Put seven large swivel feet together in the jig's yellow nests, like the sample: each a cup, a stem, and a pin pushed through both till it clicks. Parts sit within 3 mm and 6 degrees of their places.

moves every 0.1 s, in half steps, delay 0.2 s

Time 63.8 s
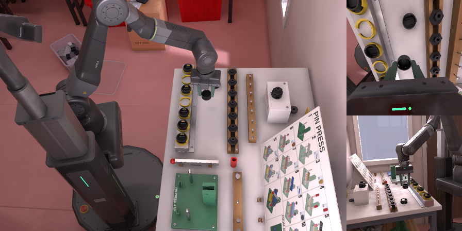C556 R503772457500600500595500467039e434650455

R460488497500578500500
R460488497500578502500
R460488499500578502500
R460490499500578500500
R460490497500578500500
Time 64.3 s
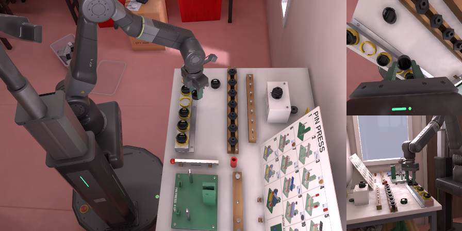C556 R492769457499600500542501409039e426645454

R462494497500576500500
R468504499500566500500
R474516499500552500500
R484522499500530500500
R492524500500512500500
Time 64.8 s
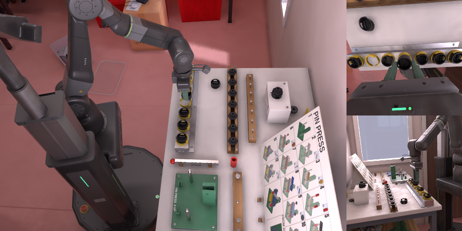C556 R484768456500600500484500401039e420642453

R496514500
hold
R498500500500500500500
hold
hold
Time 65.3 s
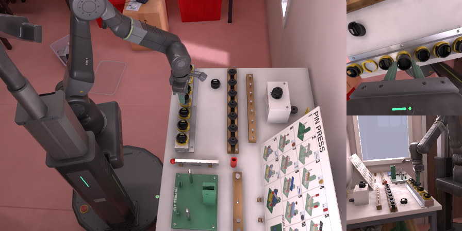C556 R482772456500600500475500403039e422643454

R496500502
R494502502
R496508502
R500514502500502500500
R504514500
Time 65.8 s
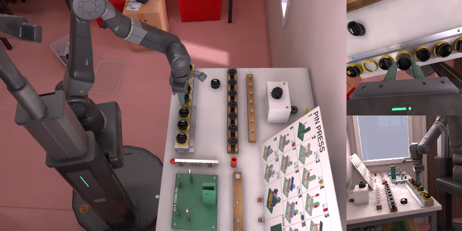C556 R482773456500600500474500403039e423643454

R504510500
R500512500
R498514500
R496510500
hold
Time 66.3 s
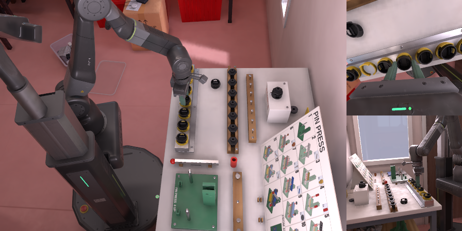C556 R483777456500600500474500404039e426645455

hold
hold
R498500500500500500510
hold
hold
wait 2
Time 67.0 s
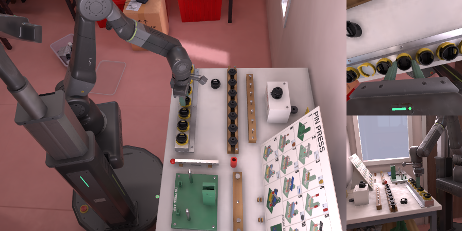C556 R483778456500600500474500403039e426645455

hold
R500490502
R502474504
R517464515500500500508
R537470533
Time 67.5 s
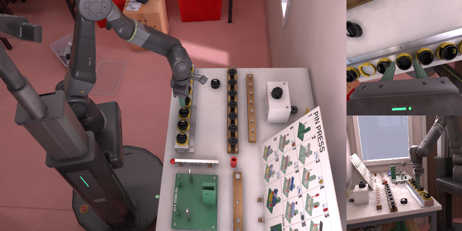C556 R483775457500600500474500404049e425644455

R564486552
R582502567
R593516575
R593522577
R582528569
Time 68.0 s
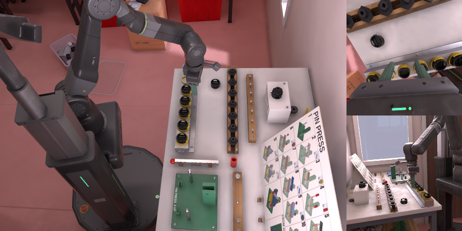C556 R501773471499600500474500404057e434651462

R566536554
R541538535
R519532515
R504520504
hold
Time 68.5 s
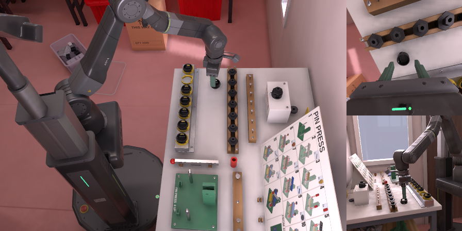C556 R516782484499600500474500404057e447663471

R498502498
hold
hold
hold
R498508500
R498518500
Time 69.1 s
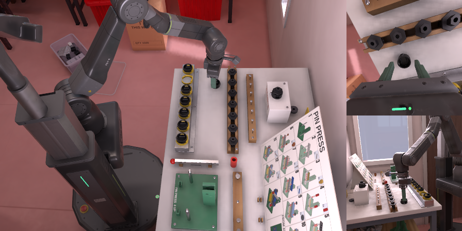C556 R516784484500600500474500404057e447664471

R500516500
R500506500500500500460
R498500500500500498460
R498500500500500498460
hold
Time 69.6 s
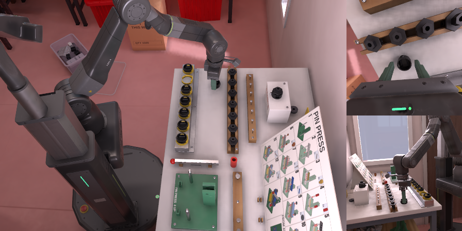C556 R516787484500600500474500404057e449665471

R498498500500500500460
R498498500500500500490
R498494500500500500490
R498478498500498500490
R496458498500494500500
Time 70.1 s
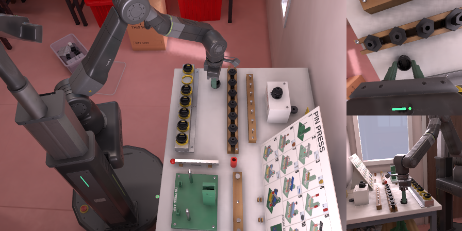C556 R516786484500600500474500404039e449665471

R492446500500482500500
R486444502500464500500
R478458503500444500500
R474474501500430500500
R470486501498422500500
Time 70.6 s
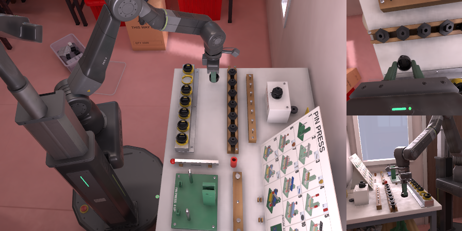C556 R513774484500600500507500400039e442658469

R470488503498420500500
R470490503500420500500
R470492503500420500500
R470492503500420500500
R470490503500420500500
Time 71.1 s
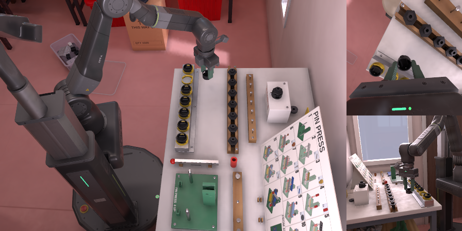C556 R506772485500600500567500426039e436654468

R470492501500420502500
R470492501500420500500
R470492503500420500500
R470492503500420500500
R470490503500420500500
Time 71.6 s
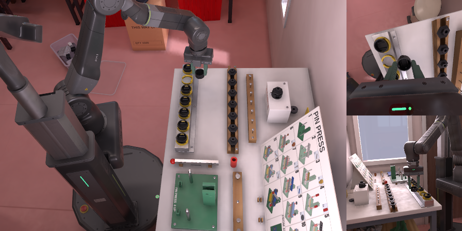C556 R498770485500600500600500492039e430650467

R470490501500420500500
R470492503500420500500
R470492503500420500500
R470494503500420500500
R470496501500424500500
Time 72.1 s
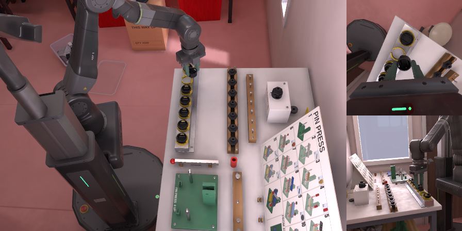C556 R491767486500600500578500562039e424647466

R474506501500434500500
R480518501500448500500
R488524500500468500500
R494524500500486500500
R498514500
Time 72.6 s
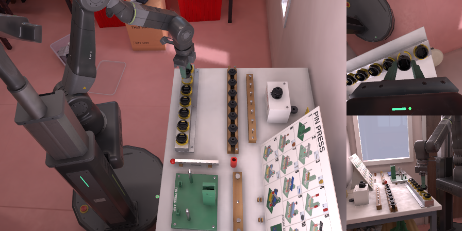C556 R485770486500600500535500594039e423646467

R498504500
hold
hold
R502508500
R504516500500498500500
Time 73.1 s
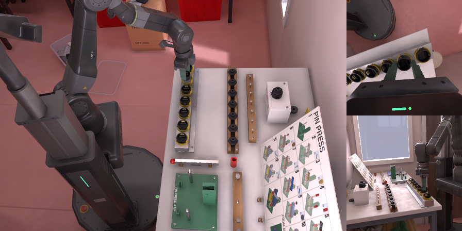C556 R485772486500600500534500594039e424647468

R506516498
R504512498
R500512498
R498514500
hold
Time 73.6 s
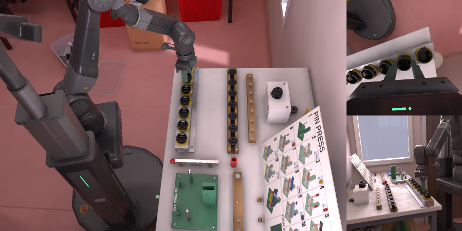C556 R486777486500600500533500594039e427649469

hold
R498500498
hold
R498500500500500500510
R498500500
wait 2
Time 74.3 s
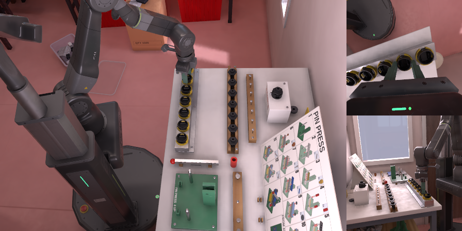C556 R486778486500600500533500594040e427649470

R498496500
R500478500500502498500
R504460500500510498483
R514458502500528500500
R528468505500550500500
